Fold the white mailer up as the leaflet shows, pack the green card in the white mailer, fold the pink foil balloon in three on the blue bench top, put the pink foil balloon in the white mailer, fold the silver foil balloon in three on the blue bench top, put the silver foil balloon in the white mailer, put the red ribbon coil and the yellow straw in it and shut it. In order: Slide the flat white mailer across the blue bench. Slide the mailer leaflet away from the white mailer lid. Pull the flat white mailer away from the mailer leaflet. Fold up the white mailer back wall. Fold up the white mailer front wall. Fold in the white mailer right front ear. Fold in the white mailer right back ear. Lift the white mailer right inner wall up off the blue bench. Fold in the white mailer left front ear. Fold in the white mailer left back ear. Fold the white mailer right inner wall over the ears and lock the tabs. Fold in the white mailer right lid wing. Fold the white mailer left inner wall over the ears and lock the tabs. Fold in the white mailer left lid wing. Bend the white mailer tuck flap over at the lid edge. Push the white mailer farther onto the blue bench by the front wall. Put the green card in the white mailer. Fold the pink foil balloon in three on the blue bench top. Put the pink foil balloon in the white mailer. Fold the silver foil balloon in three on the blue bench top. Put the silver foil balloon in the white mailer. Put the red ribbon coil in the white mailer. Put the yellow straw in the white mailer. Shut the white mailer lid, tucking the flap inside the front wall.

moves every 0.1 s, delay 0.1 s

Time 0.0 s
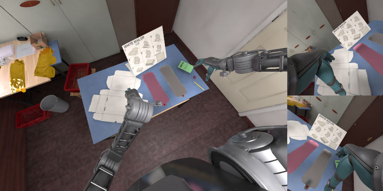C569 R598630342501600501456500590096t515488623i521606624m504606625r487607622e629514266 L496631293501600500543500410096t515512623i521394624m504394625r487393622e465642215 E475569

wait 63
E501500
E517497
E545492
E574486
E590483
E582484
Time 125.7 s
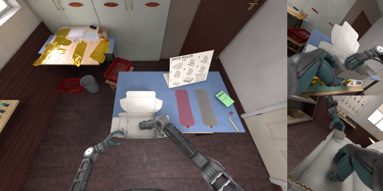C564 R511712278501600500400501499041t516520624i522577624m504575624r487579622e592646215 L466705258595531501501501400042t515482624i521426625m504424625r487424622e427637165 E500564

L518501498t500495500i500506500m500505500r500505500e498499500
Ri499500501 L510500496t500494500i500506500m500505500r500505500e496498499
L507500496t500494499i500499500m500505500r500505500
Rt499496500i499501501 L507501496t500494500m500505500r500505500
L507501496t500495500m500501500r500505500
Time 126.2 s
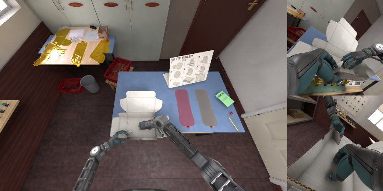C564 R511712278502600500400502499041t516520624i522577624m504575624r487579622e592646215 L474705259595531501501500400025t515473625i521433626m504433625r487432622e427637164 E500564

L507500496t500496500r500505500
L507500496t500499500m500501500r500503500
L507501496t500493498i500505499m500504499
L507501496
L506501496t500493498
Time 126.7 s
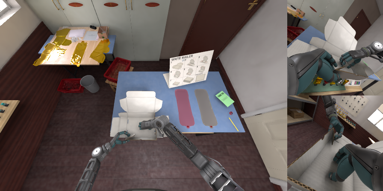C564 R511712278501600500400501499041t516520624i522577624m504575624r487579622e592646215 L477705258595531502501501400021t515469625i521430625m504435625r487437622e429637163 E500564

L504500498t501494499i500503500m500502500r500502499
Lt501494499i500503500
Lt501494498m500502499
Lt501492497i500504499m500503499
Lt501492497i500504499m500504499
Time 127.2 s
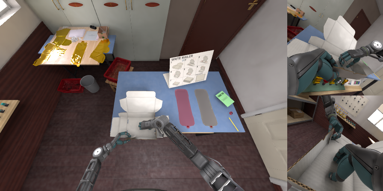C564 R511712278501600500400501499041t516520624i522577624m504575624r487579622e592646215 L479705257595531501501501400009t515462623i521436625m504439625r487437622e429637163 E500564

Lt501492498i500504499
Lt501492497m500505498r501503499
Lt501491497i500503499m500506498
L501500497t501490496i500504499m500507498
L501500496t501489496
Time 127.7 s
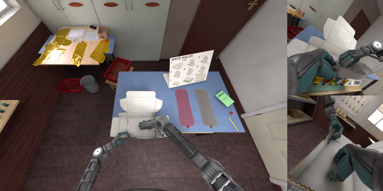C564 R511712278501600500400501499041t516520624i522577624m504575624r487579622e592646215 L479705257595531501501501400005t515459622i521440624m504439625r488437621e429637163 E500564

Lt502488496i500504499
Lt502487495i500505499m501508497
Lt502485494i500506498m501509496r500504499
Lt502486495m501509497
Lt501494498i500503499m500504499r500502499
L499500497t500501500i500499500m499499500r500499500
L498500498t500503500i500497500m499497500r500497500
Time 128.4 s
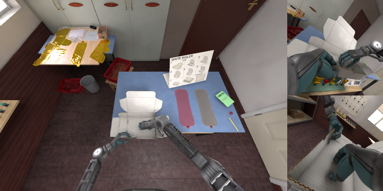C564 R511712277501600500400501499041t516520624i522577624m504575624r487579622e592646215 L479705257595532502501501400004t515459623i521441624m504439626r487437622e429637163 E500564

L497500498t500504500i500495500m500496500r500496500
L496500499i500496500
L497501499t500501500i500499500
L490500499t500516501i500487501m500490499r500489500
L481498499t500517501i500489501m500489498r500489500
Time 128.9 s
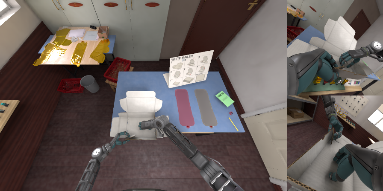C564 R511712278501600500400501499041t516520624i522577624m504575624r487579622e592646215 L477705257595531501501501400014t514464623i521436624m504433626r487432622e429637163 E500564

L474497499t501516501i500490501m500487498r500493500
L472497499m500496500
L470497501m500500501
L469496504i500499500m500503501
L466494513t500501500
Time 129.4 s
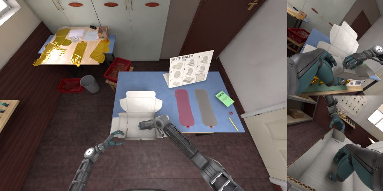C564 R511712278501600500400501499041t516520624i522577624m504575624r487579622e592646215 L464704257595531501501500400043t515482624i521425625m504422625r487423622e423635163 E500564

L462493523e477502519
L463493531
L468494536
L480496542
L490498548
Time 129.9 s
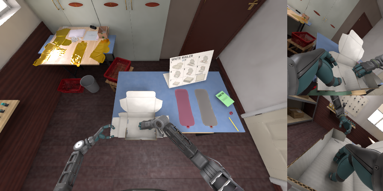C564 R511712278501600500400501499041t515519624i522577624m504575624r487579622e592646215 L445700270595531501501500400043t515482624i521424625m504424625r487423622e413637174 E500564

L497500551
L499500551
L500500552
L500501552e500504550
L502502551
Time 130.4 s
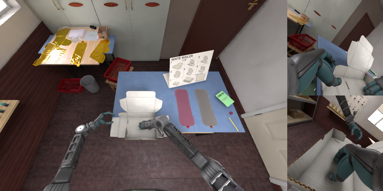C564 R511712278501600500400501499041t515519624i522577624m504575624r487579622e592646215 L442700297595531501501500400043t515482624i521424625m504424625r487423622e411642197 E500564

L504503549
L517506535
L531510515
L536513493
L533510480
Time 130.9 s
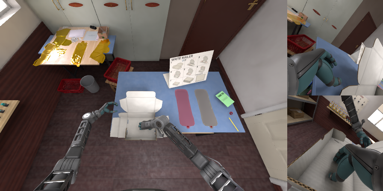C564 R511712277501600500400501499042t516519624i522577624m504575624r487579622e592646215 L448702318595531501501500400043t515482624i521424625m504424625r487423622e416643219 E500564

L523506471
L515503465
L516501467e500501466
L524501473t500499500i500502500m500502500r500503500e503501473
L530501482t500496500i500504500m500505500r500505500
